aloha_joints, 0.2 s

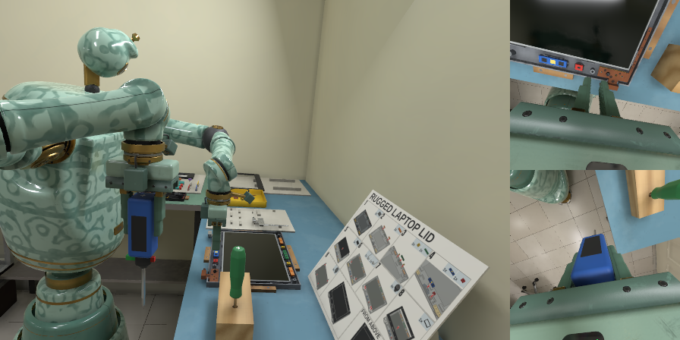R joints 135 81 -110 127 -120 124 -88, 363 -364 247, 0 0 -100, 100 1 0, 42. L joints 94 3 -97 86 -125 99 60, 450 -49 82, 0 1 -100, 12 -99 -1, 15. Torso joints 286. Base. Camera 572 -924 488, -3 98 -21, 100 5 7
[1.642, 0.055, -1.698, 1.508, -2.188, 1.733, 1.054, 0.14, 2.365, 1.419, -1.914, 2.218, -2.087, 2.160, -1.530, 0.38, 0.286, 0.000, 0.000, 0.000]

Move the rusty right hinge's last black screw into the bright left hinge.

[1.601, -0.032, -1.712, 1.395, -2.203, 1.699, 1.050, 0.14, 2.366, 1.418, -1.912, 2.218, -2.086, 2.162, -1.530, 0.29, 0.286, 0.000, 0.000, 0.000]
